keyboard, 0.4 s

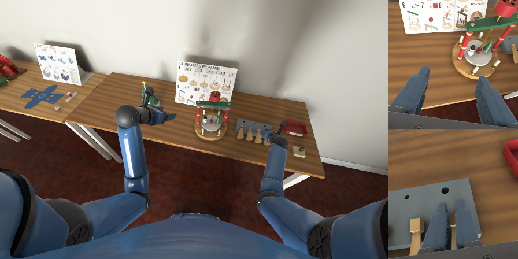R 478 767 538, 23 59 77, 96 0 -28, 13. L -126 504 456, 41 64 65, 85 0 -53, 65. Base. Head 3 54. Camera 826, 0 81 58, 100 0 0

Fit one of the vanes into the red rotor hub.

R> a1 r16 s1 x13
